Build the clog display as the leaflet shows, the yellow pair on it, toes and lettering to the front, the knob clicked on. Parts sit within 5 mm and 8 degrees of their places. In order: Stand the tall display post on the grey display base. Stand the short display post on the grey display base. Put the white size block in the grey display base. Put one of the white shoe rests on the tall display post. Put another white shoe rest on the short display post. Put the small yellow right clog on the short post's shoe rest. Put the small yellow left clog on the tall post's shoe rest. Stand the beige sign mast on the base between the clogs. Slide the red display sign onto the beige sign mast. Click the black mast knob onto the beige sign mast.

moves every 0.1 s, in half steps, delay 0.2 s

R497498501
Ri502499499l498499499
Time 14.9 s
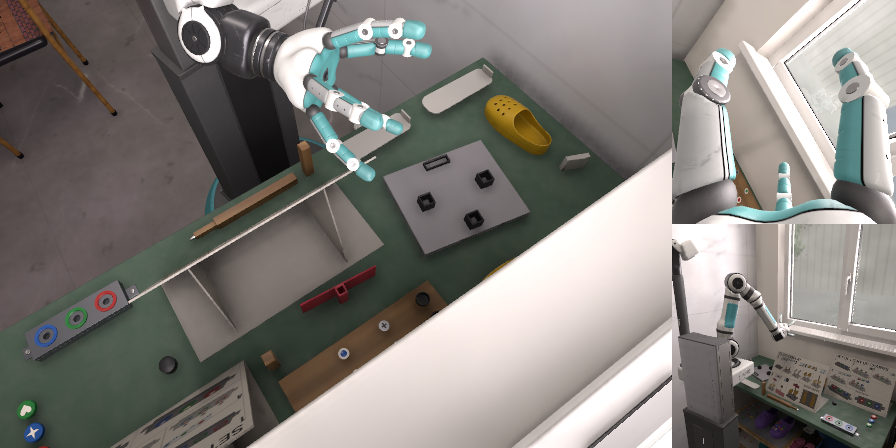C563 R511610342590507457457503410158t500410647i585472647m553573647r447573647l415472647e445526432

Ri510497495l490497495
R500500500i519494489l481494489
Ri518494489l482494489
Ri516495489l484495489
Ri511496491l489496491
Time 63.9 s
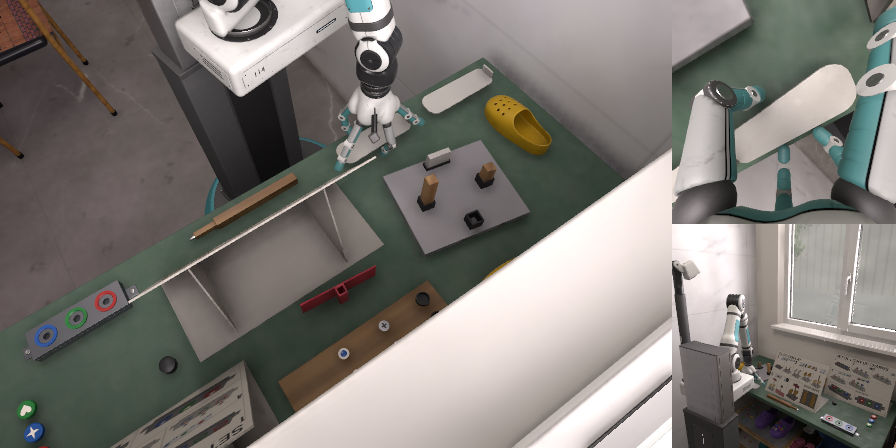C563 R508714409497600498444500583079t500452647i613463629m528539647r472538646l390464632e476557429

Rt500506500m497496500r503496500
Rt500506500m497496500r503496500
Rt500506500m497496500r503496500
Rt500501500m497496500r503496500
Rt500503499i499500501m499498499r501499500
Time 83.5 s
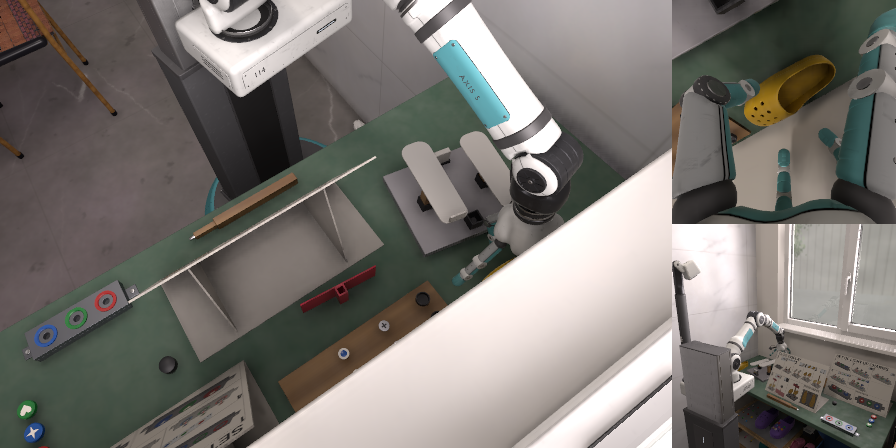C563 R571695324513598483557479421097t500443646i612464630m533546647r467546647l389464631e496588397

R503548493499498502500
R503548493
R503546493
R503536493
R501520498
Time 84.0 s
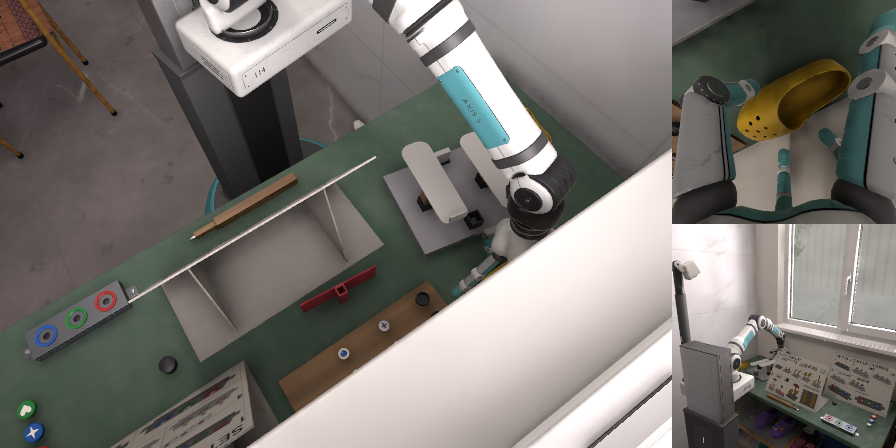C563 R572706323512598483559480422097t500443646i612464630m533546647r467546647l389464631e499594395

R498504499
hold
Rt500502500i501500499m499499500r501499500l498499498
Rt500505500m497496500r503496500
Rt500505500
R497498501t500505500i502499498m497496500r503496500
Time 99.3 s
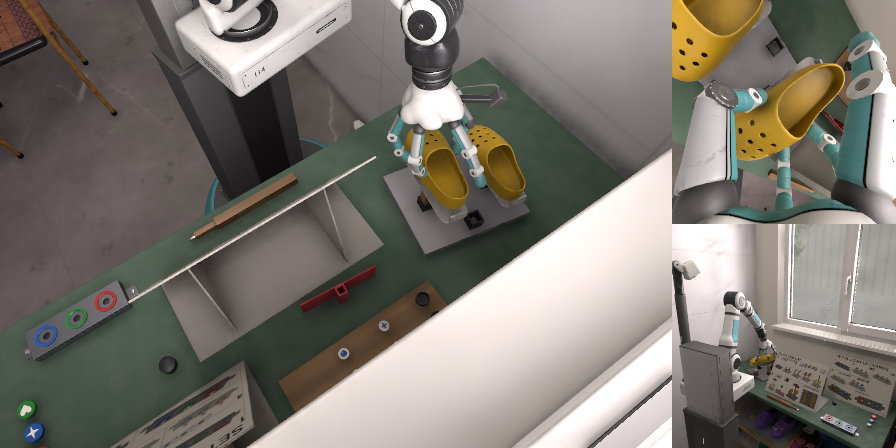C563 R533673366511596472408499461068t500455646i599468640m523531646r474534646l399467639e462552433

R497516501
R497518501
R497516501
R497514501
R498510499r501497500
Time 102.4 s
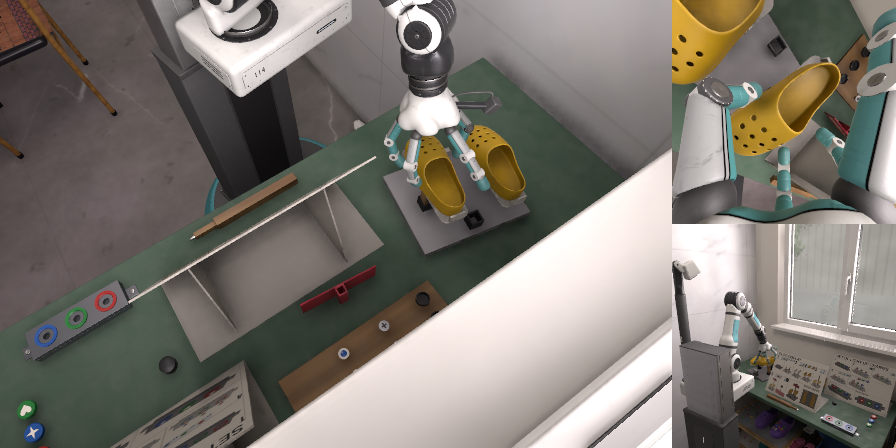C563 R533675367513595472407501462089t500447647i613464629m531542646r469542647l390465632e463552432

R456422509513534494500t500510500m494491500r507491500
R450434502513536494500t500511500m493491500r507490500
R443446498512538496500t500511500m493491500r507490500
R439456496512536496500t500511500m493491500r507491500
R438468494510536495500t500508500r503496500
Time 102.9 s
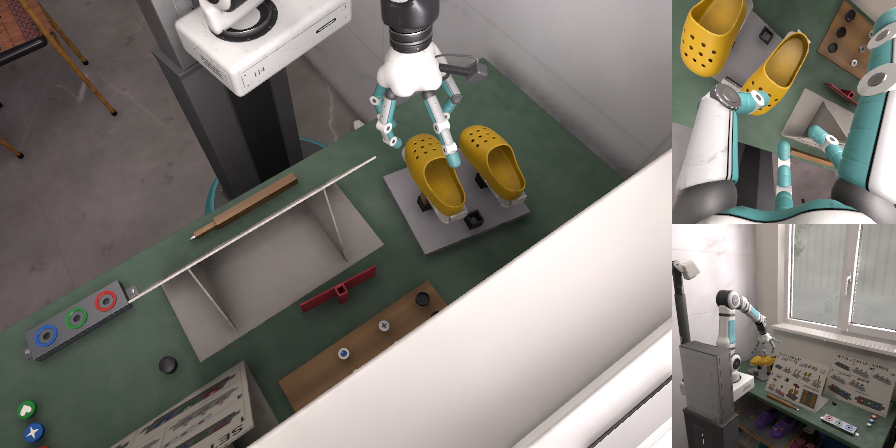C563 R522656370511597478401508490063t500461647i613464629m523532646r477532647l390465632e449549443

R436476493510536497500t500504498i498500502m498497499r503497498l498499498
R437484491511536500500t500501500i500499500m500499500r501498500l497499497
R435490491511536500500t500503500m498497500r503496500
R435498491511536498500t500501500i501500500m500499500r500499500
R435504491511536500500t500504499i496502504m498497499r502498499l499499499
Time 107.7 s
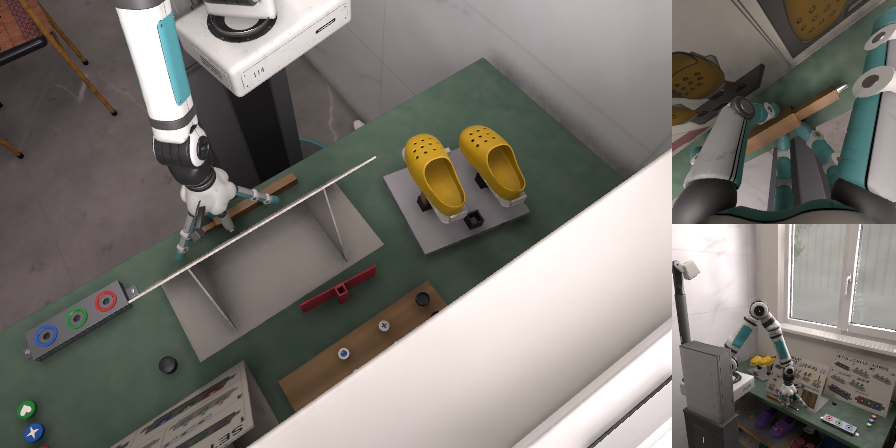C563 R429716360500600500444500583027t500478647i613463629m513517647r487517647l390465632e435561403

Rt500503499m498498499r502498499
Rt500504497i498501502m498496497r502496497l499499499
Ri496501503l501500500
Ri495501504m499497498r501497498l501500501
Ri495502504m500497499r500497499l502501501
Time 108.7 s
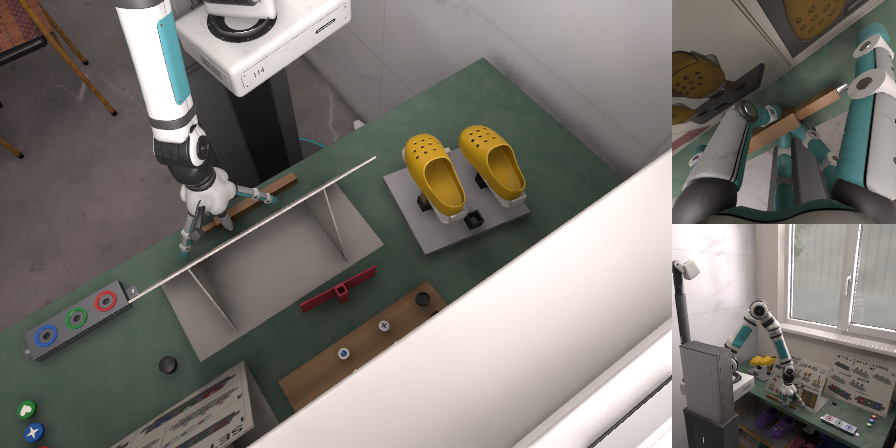C563 R429715360500600500444500583019t500481647i604466637m509514647r491514647l394466634e435561403

R500430500
R500422500
R499420502
R499418502
R500420500m501496499r499496499
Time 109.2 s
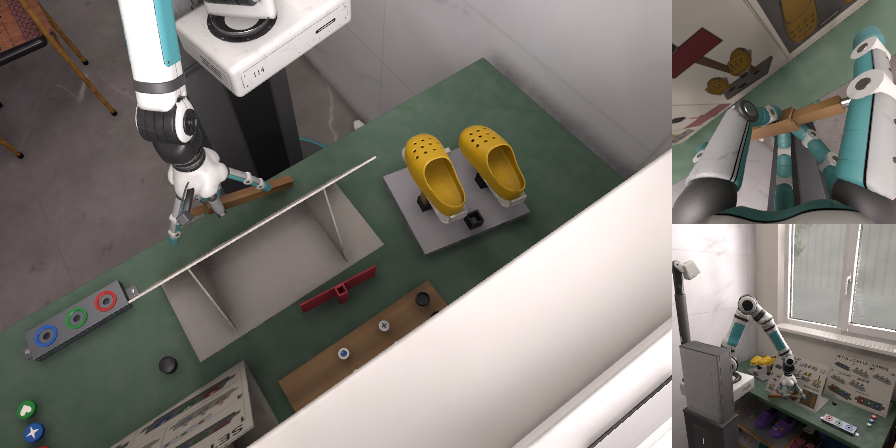C563 R429698360500600499444501583019t500481647i602467638m509514647r490514647l398467638e438554418

R500420500
R500420500
R500426500
R500434500
R498448499m498497498r503500499l501500500
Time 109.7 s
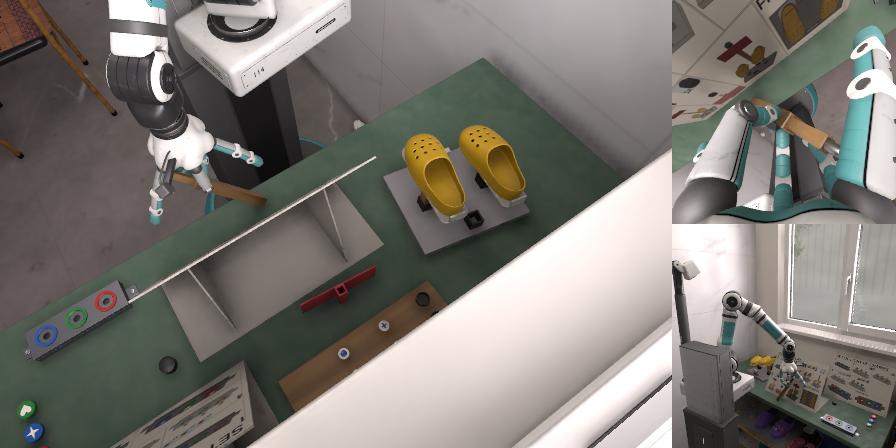C563 R429676360500600499444501583018t500482646i602467638m511513647r489512647l398467638e441549437

R500462500
R500480500
hold
hold
Rm497497498
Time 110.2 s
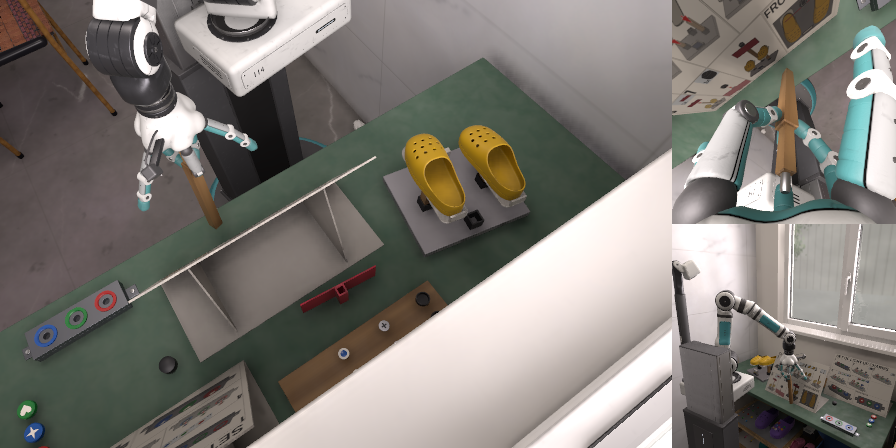C563 R429666360500600500444501583017t500483646i602467638m512513647r491511646l399467638e442549445

hold
R500498500t500502499l499500500
R502496501
R506494502500498500500t500502500i501500499m498498499l498500499
R512490502i502500499
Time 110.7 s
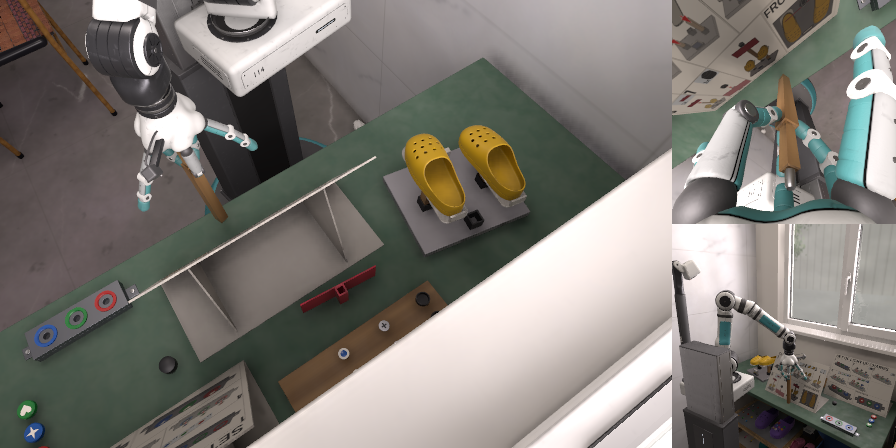C563 R429666360500600500444500583017t500482646i602467638m511514647r491511646l398467638e442549445

R520484503500498500500i502499498l498500499
R532478506500496500500i502499499m497497498r500501500l498499499
R544472508500494500500t500501499
R556466510501490498500i501500499l499499499
R566460512501488498500i503499498m498497498r501500500l497499497
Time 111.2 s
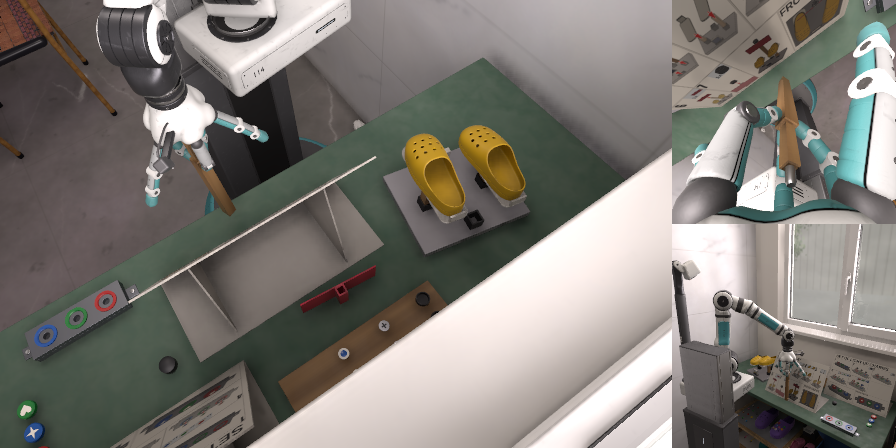C563 R435662361500600500441500581017t500483647i605466636m510514647r491512646l395466636e442548449

R573458515500486500500i503499497
R579456517500484500500t500502499l499500499
R584456517501482498500m499498499r499500500l501501501
R586458515501480498500
R586460515501480498500
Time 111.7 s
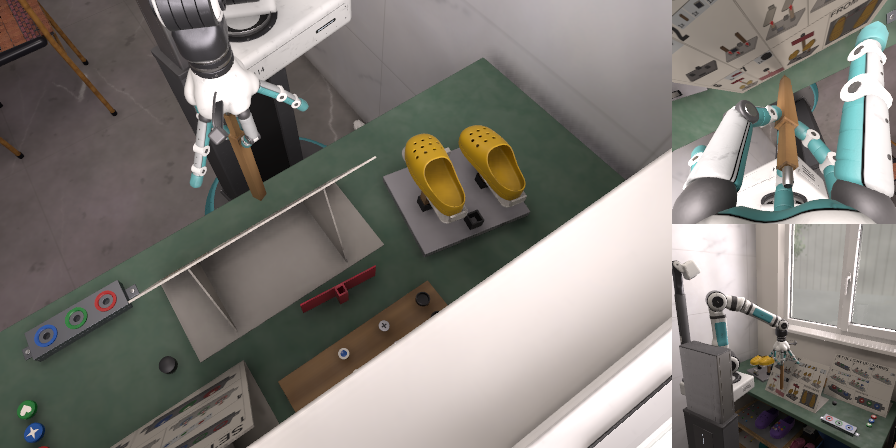C563 R454651365500600500431500573017t500482647i605466636m510514647r491512646l393465634e441549458

R585460517503480499500
R586460515501480498500
R586462515501480498500
R586462515501480498500
R589464514501478498500
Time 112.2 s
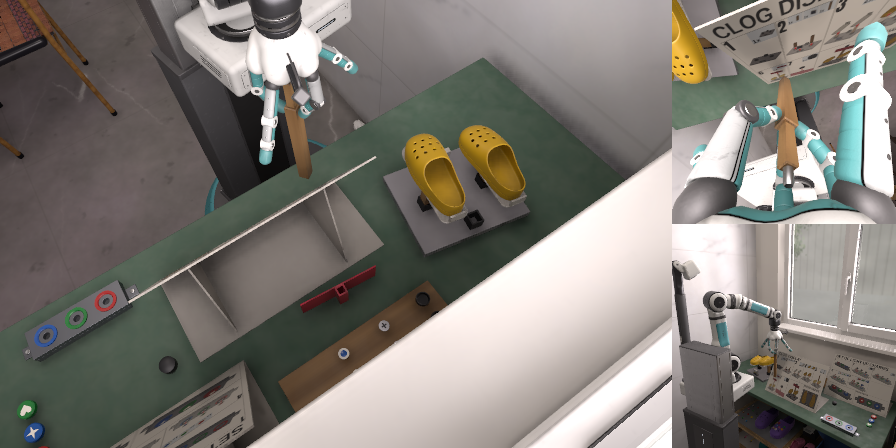C563 R478640370500600500419500558018t500482647i604466637m510514647r490512646l394466635e438549459

R589464514501478498500
R589466514501478498500
R589468512503478499500
R588472510503478499500
R590474506501478498500
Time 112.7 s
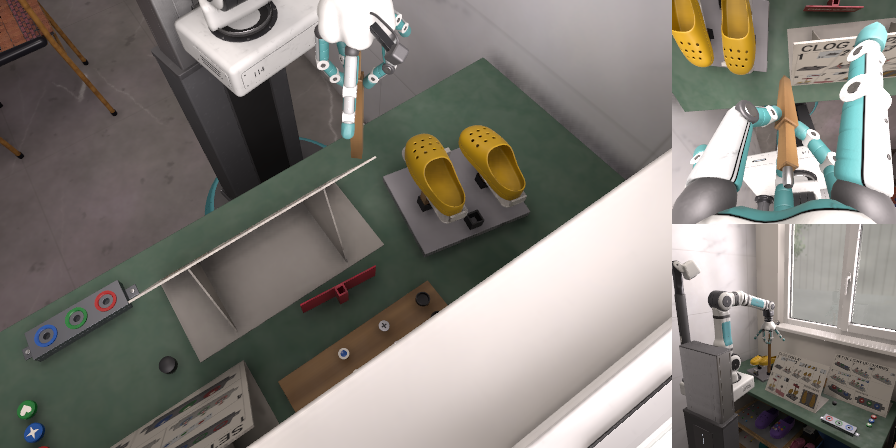C563 R503630374500600500408500540018t500482647i604466637m510514647r490512646l394466635e439549452

R590480504501480498500
R592484500501480498500
R589492495501480498500
R586502488499480497500
R582514480499482497500
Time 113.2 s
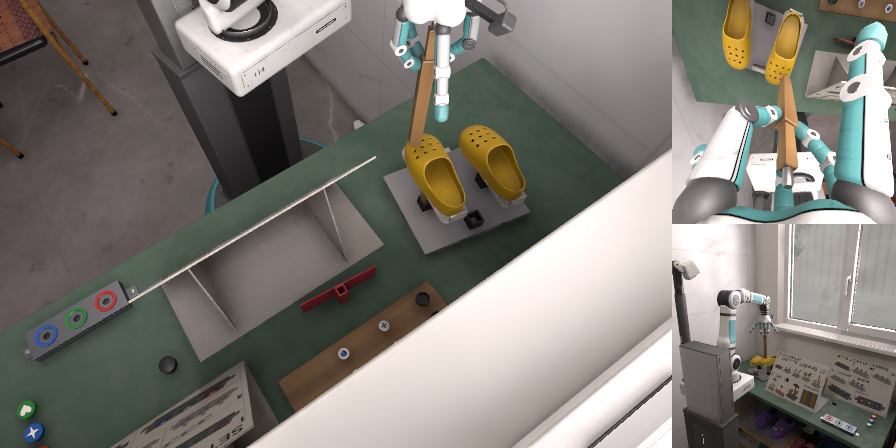C563 R528625375500600501402499521018t500482647i604466637m510514647r490512646l394466635e450549441

R574526473500482500500
R564538466500484500500
R555548463501484498500
R541556460499486497500
R531564458499488497500
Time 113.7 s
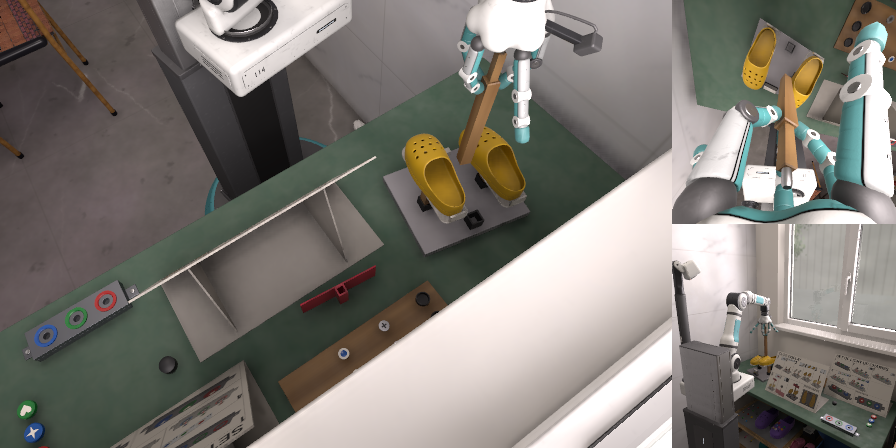C563 R550632368499600501400499505018t500482647i604466637m510514647r490512646l394466635e467554429

R521566461499490497500
R513564466
R508556473
R503546480
R499534487m500497499r501500500
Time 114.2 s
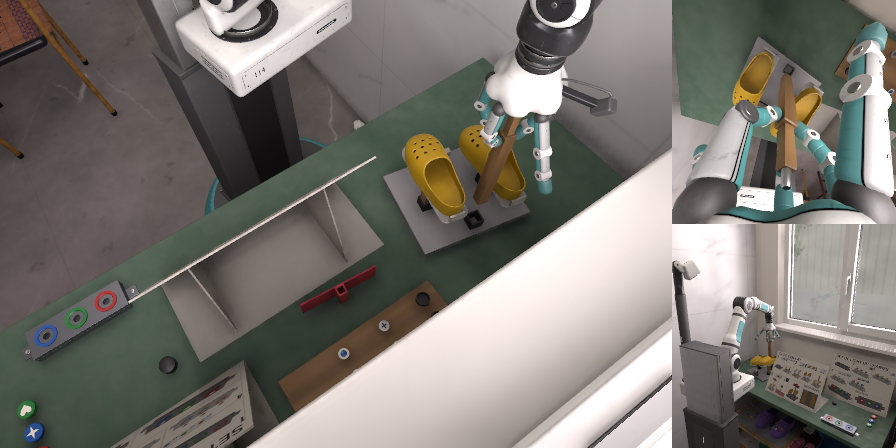C563 R557650358500600501400500496018t500482647i604466637m510514647r490512646l394466635e479561420

R497522492
R497514497
R498506499
hold
hold
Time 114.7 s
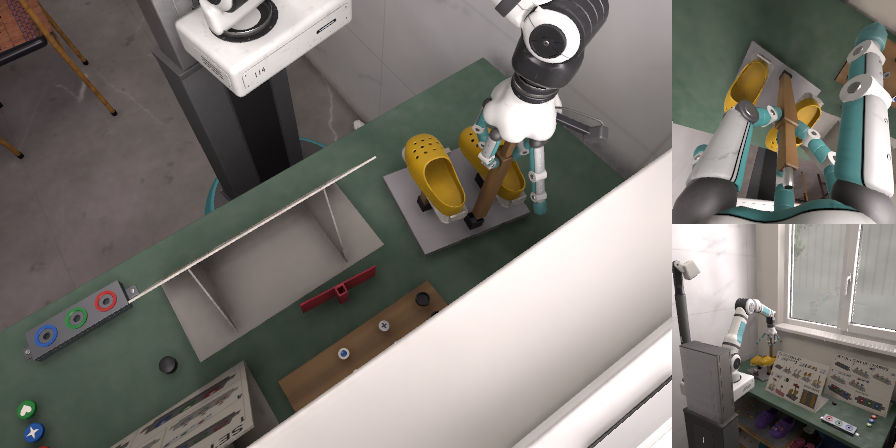C563 R558658356500600501400500496017t500482647i604466637m510513647r491512646l394466635e482564416

hold
hold
R496498500
R494496500
hold
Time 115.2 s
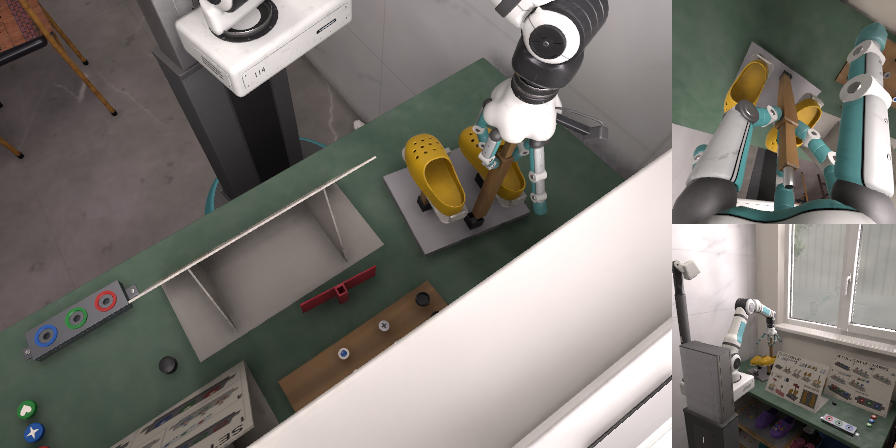C563 R558658356500600500400500496017t500482647i604466637m510513647r491512646l394466635e482564416

hold
hold
R496502500
R496504500500498500500
R496504500
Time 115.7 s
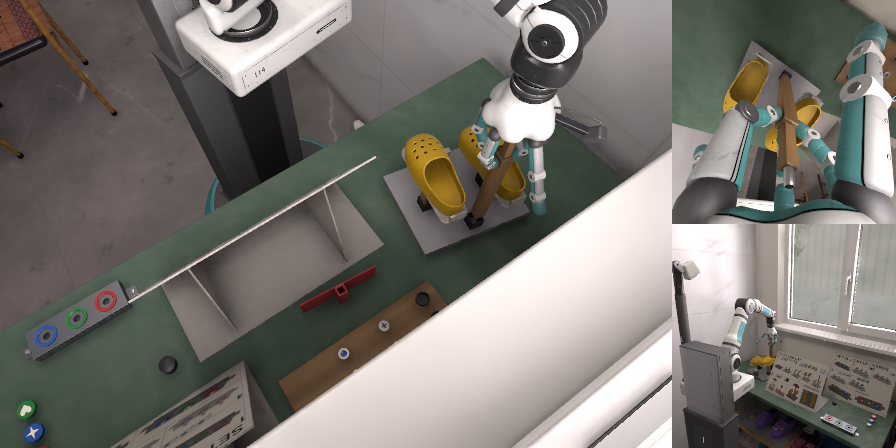C563 R558658355500600500400500496017t500482647i604466637m510513647r491512646l394466635e481564416

R496504500500498500500
R494506500500498500500
R494506498500498500500
R496502499500498500500
R497500501500498500500
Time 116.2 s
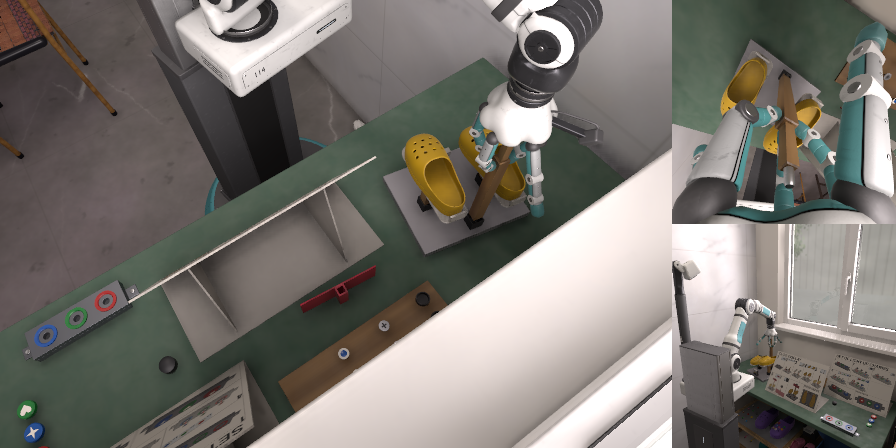C563 R557660355500600500400500494017t500482647i604466637m510513647r491512646l394466635e482564416

R497504501
R496508500
R496510499
R498510499
R497510501
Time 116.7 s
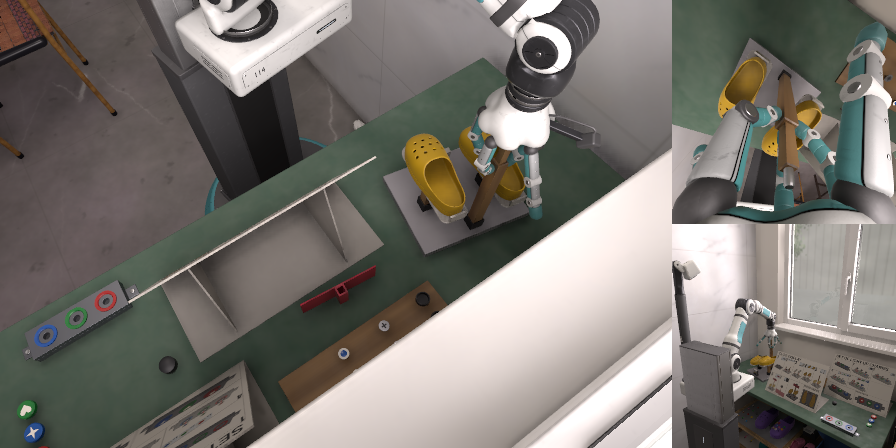C563 R557662355500600500400500493017t500482647i604466637m510513647r491512646l394466635e482565416

R497508501
R497504501m499498499
hold
hold
hold
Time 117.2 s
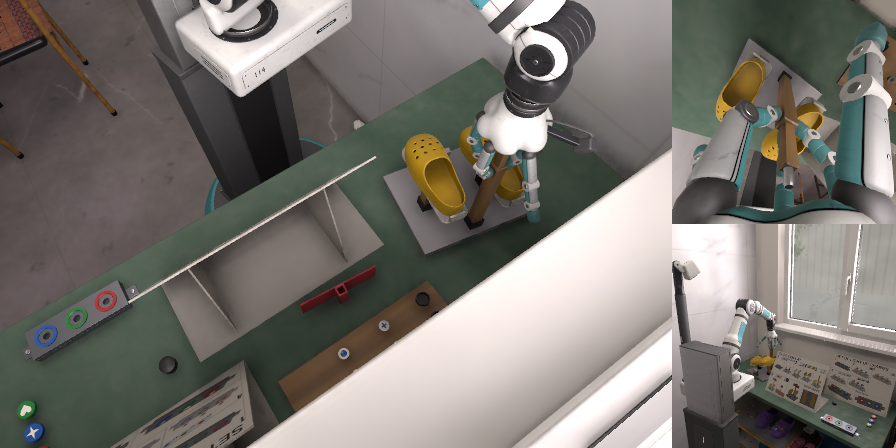C563 R557664355500600500400500493017t500482647i604466637m510514647r491512646l394466635e483565415

R497504501t500503499m498498499l501500500
R497510501i504499497r500499500l502500501
R497512501
R497508501i503499498m498497498r501499499l501500501
R497504501m498496498
hold
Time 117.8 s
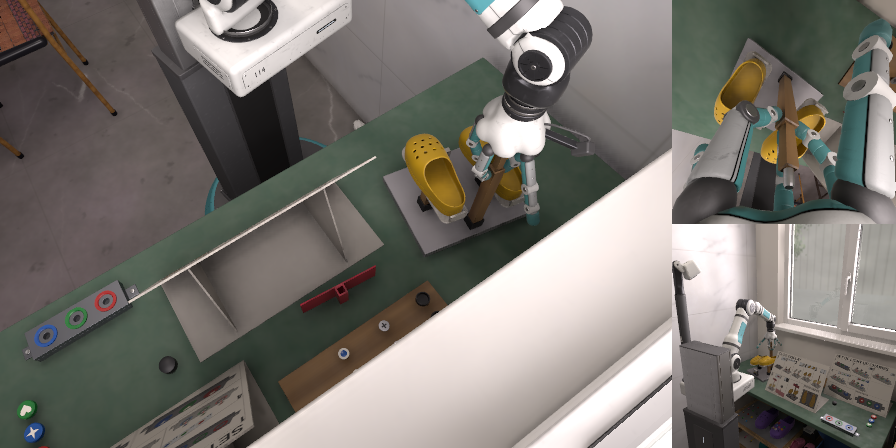C563 R557667356500600500400500493017t500483647i607465635m510514647r491512646l395466636e483566415

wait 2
Rt500501499m499498499
Rt500501500m499500500
Rt500499500m500501500r500501500
Rm501501500r499501500
Rt500499500r499502500
Rt500498500m501501500r498502500
Rt500495500m503504500r496505501l499500499
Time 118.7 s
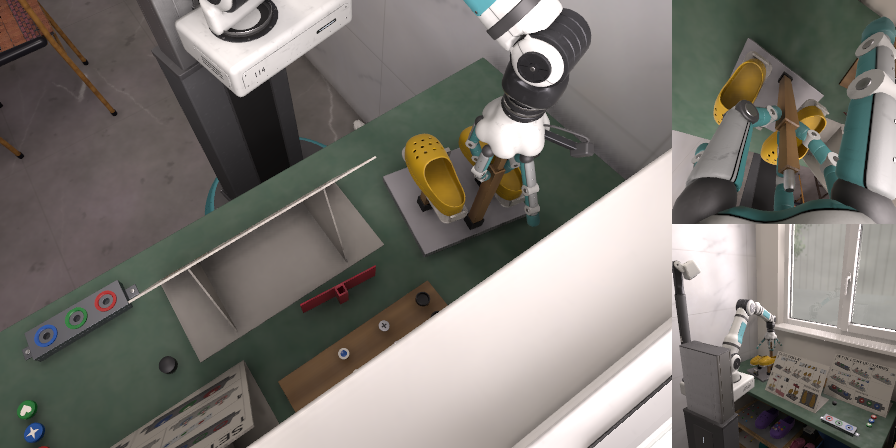C563 R557667356500600500400500493018t500481647i607465634m510515647r491512645l396466636e484566415

Rt500492500i503499498m505507500r494508501l495499496
Rt500491500i504499496m506508500r493510501l493498495
Rm505506500l494498495
Ri504499496l496498496
Ri504499496
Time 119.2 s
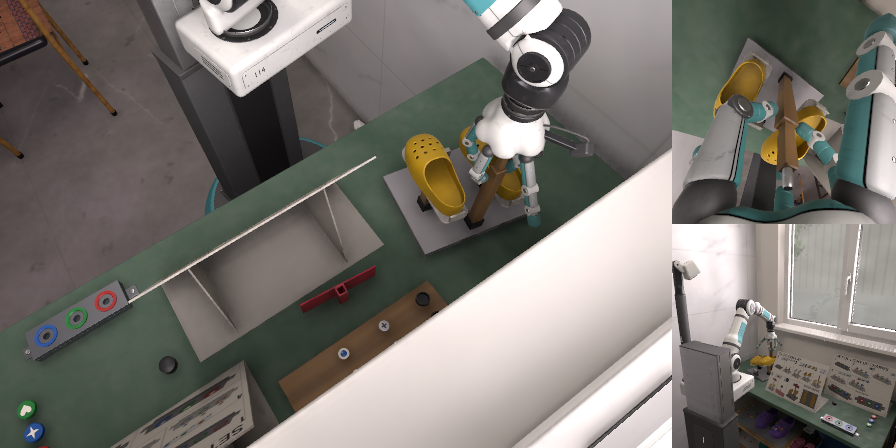C563 R557667356500600500400500493035t500473647i609465633m515521647r486519646l392465633e484566415

Ri504499496l498499498
hold
Ri506498494
hold
hold
R496472499t500499500i504498496r499501500
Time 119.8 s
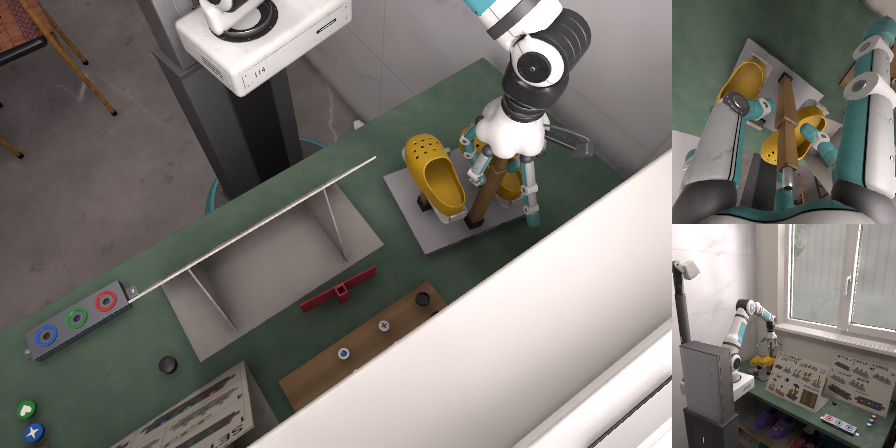C563 R557667356500600500400500493043t500470647i609465633m517524647r483524646l387463629e484566415

R496442499
R497414501
R496398499501498498500
R485396488496484494500
R470412472488470487500
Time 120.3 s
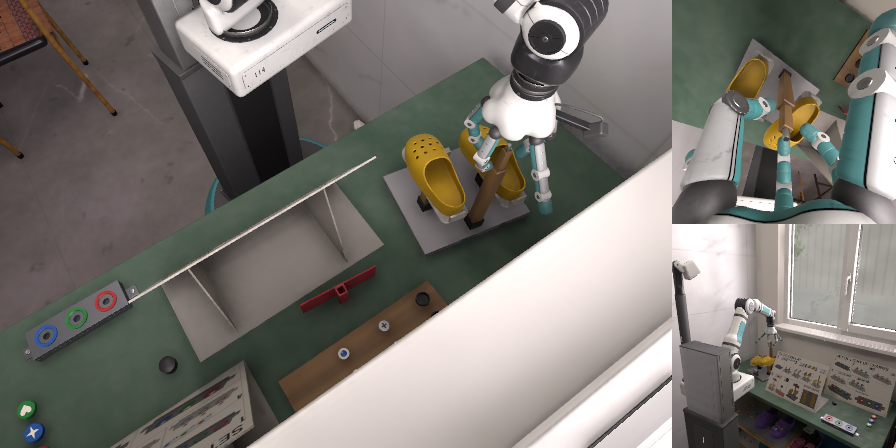C563 R557653356500600500400500493045t500469647i612463630m517524647r482525646l387463629e481564417

R454462457477462481500
R442514448468458477500
R441542448463456480500
R444548451461456485500
R445554454463452497500
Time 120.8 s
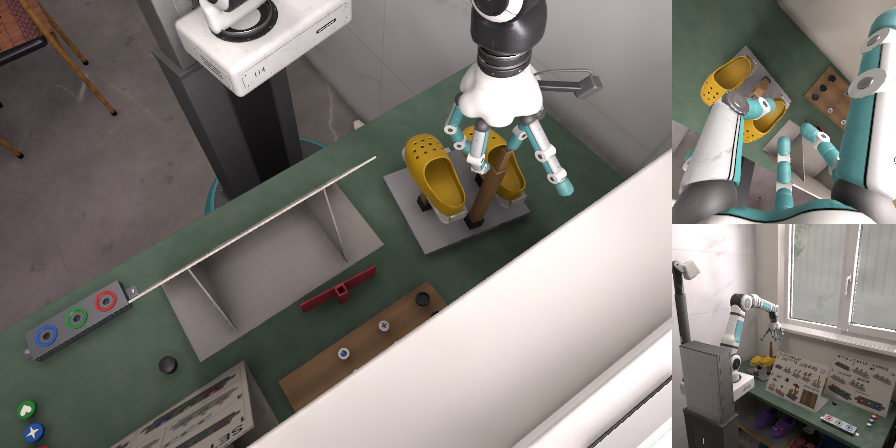C563 R548643345518597484408510461045t500469647i612463630m518524647r482525646l387463629e468556424

R442560455467448509500
R440562454472448517500
R440562456479448522500
R439562458482446525500
R438560462481446527500
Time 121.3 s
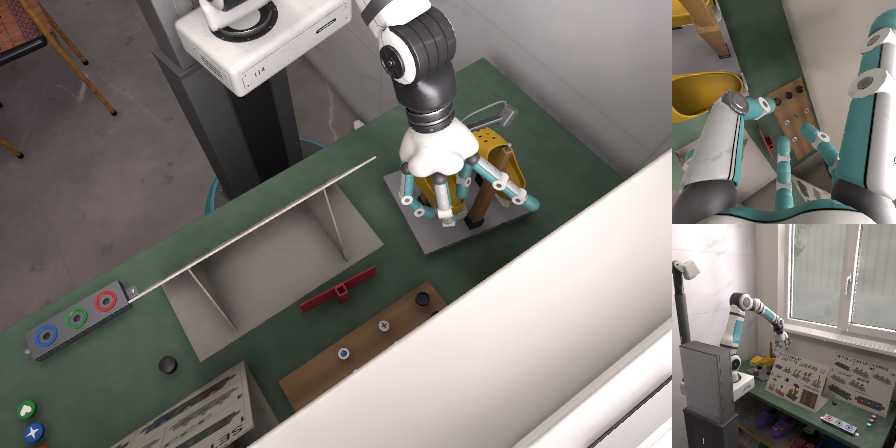C563 R533659332526591467437490423045t500469647i612463630m518524647r482525646l387463629e461554425

R434560465481446527500
R434560466486446527500
R435562469498446529500
R435562469510448530500
R436558472522450527500
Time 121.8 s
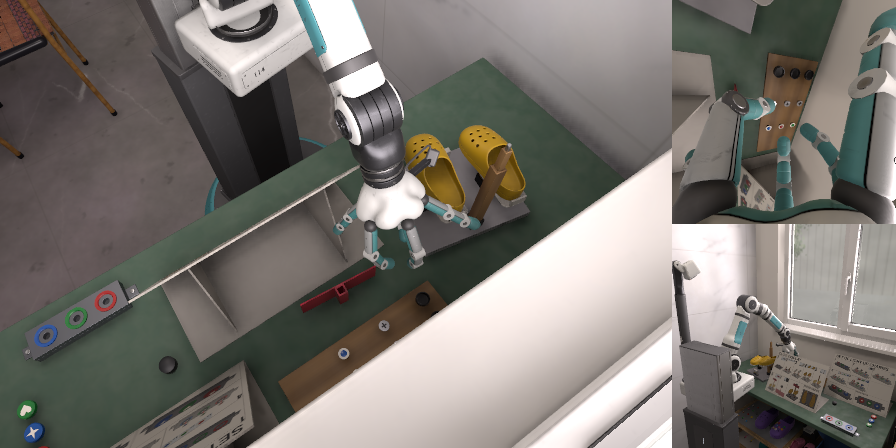C563 R516676322521592466487468406045t500469647i612463630m518524647r482525646l387463629e462557415

R436556478530454522500
R432556483534456517500
R430556487532458512500
R441546493519466505500
R458534499508478501500
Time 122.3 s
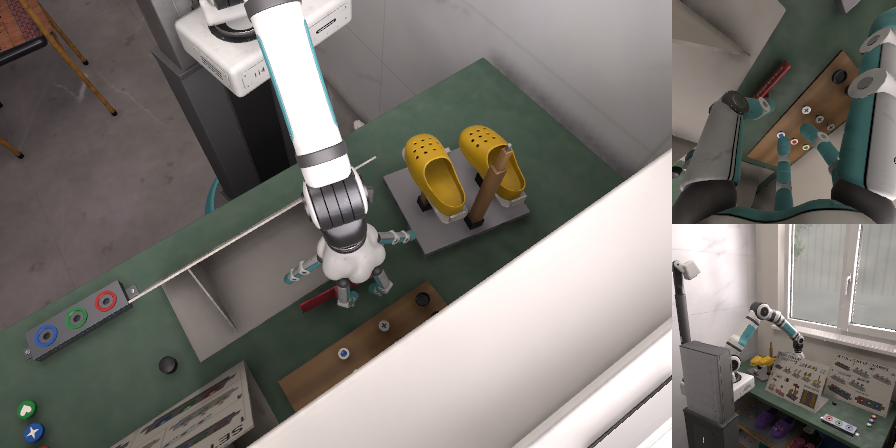C563 R498693316510599497535494407045t500469647i612463630m518524647r482525646l387463629e463568396

R477516504503490499500
hold
hold
hold
hold
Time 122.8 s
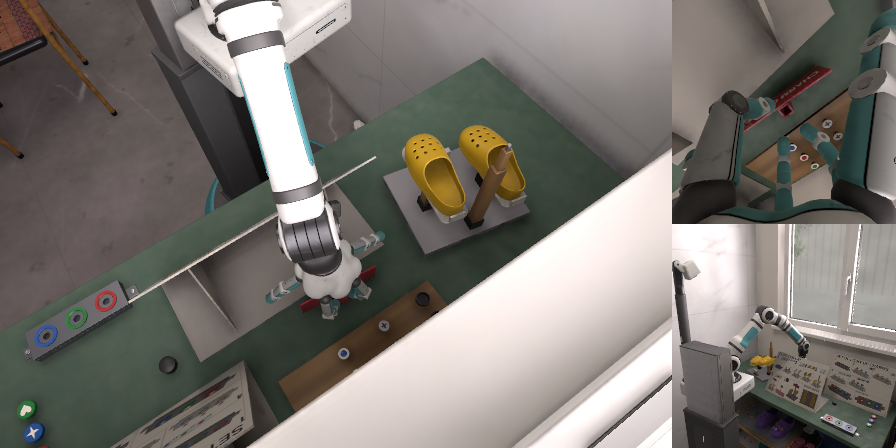C563 R490699316509599505548500412045t500469647i612463630m518524647r482525646l387463629e461574389

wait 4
R503520503
R507542505
R507550505
R502542505
R500524504
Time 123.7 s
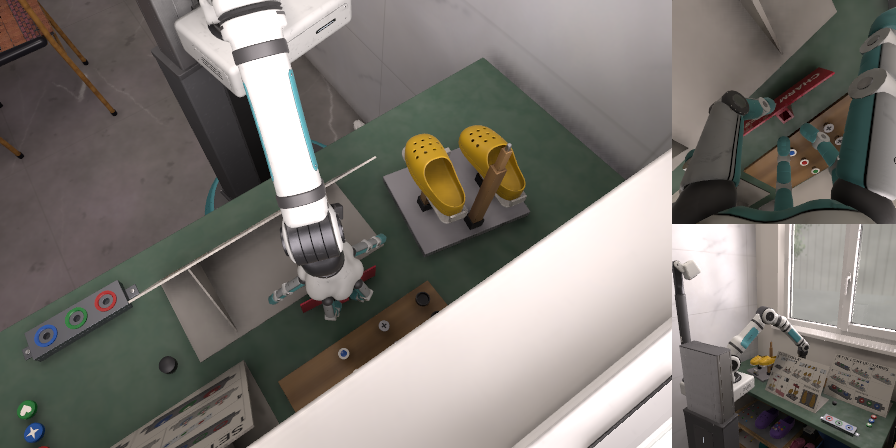C563 R491704316509599505548500412045t500469647i612463630m518524647r482525646l387463629e462576387

hold
hold
Rt500502500i501500499m499498500r501499500
Rt500506500m497496500r503497500
Rm497496500
Rt500506500m497496500r503496500
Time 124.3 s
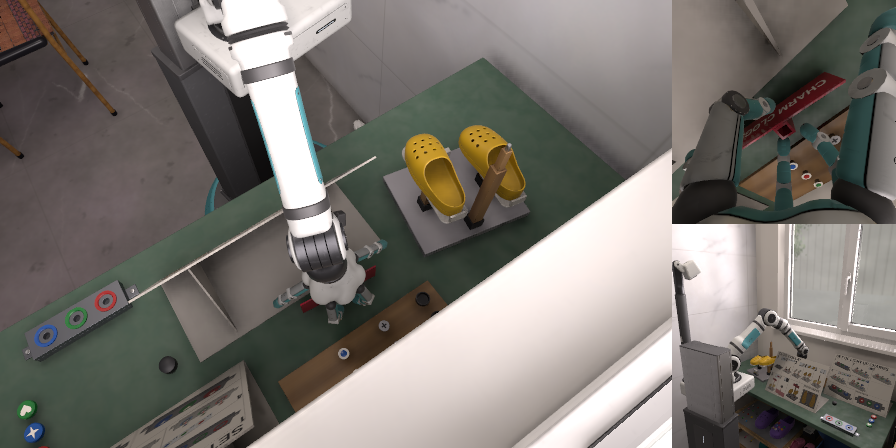C563 R492710316509599505548500412044t500470647i612463630m517524647r482525646l387463629e463578385

Rt500506500m497496500r503496500
Rt500506500m497496500r503496500
Rt500506500m497495500r503496500
Rt500506500m497495500r503496500
Rm498497500r503496500
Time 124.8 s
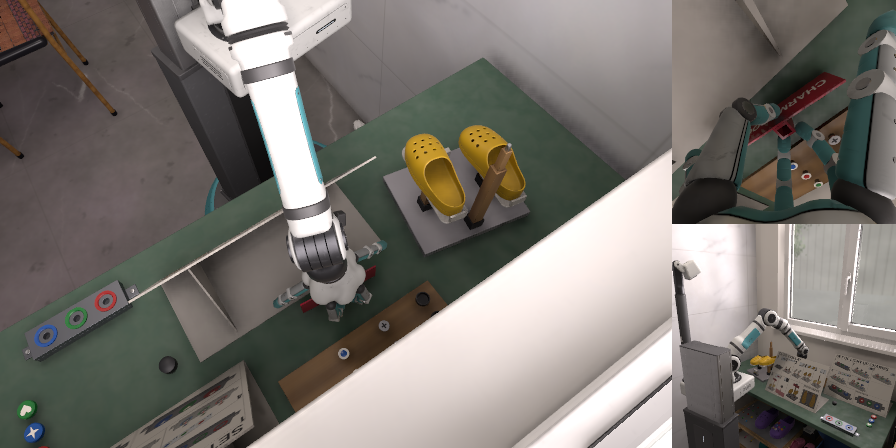C563 R492710316509599505548500412028t500479647i611464631m513518647r486519647l387463629e463578385

Rt500500499m499499499r501498500
Rt500505497i501500499m497495497r502497498l502501502
Rt500506497i499500501l504502504
Ri498501502m497496498l505502505
Ri498501502l506502505
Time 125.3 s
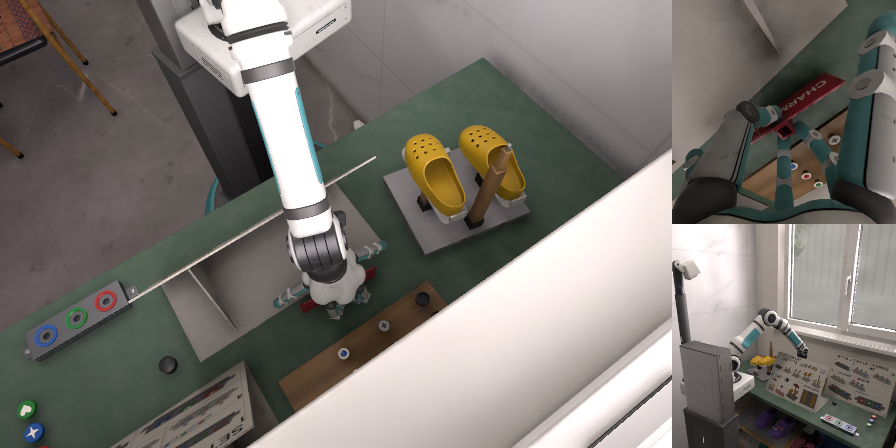C563 R492710316509599505548500412022t500482647i610464632m512516647r488516647l388463630e463578385

Ri498501502l505502504
hold
Rm498495498l504501503
R499494502
R506474500t500504498r501498499l502500501
R515450499496502500500m498496498l500500499
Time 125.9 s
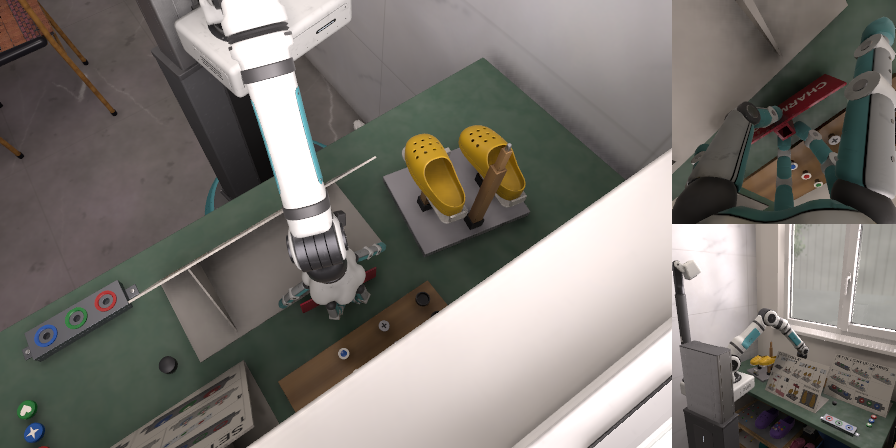C563 R492710316509599505548500412022t500483647i607465634m511516647r488517647l396466636e463578385

R537432499485502499500i501500499l498499498
R556428498476502495500m499496498l497499498
R563434498469502492500l497499498
R558442500466504489500i503499498
R556442504466504489500t500504498r500498499l498500499
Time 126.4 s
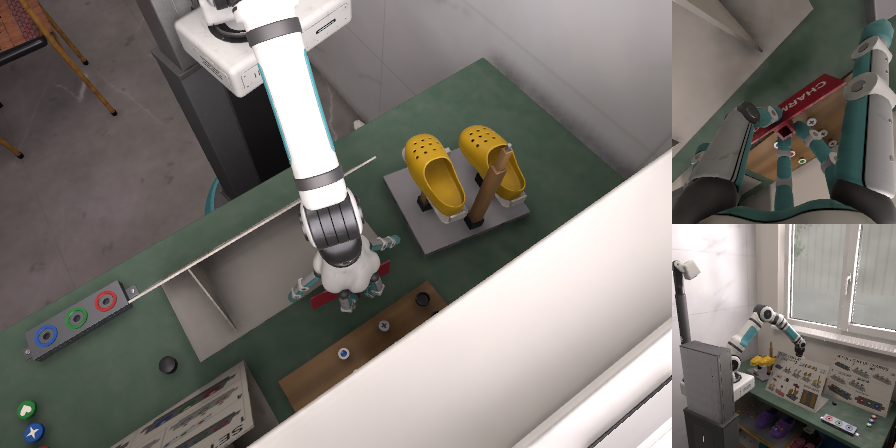C563 R499697315511599495547491412022t500482647i606466635m511516647r488517647l396466636e464571393

R560438505466502487500
R567432508475502488500l499500499
R570426512485502488500
R571422516495500492500
R569420520501500492500i499500500m499497499
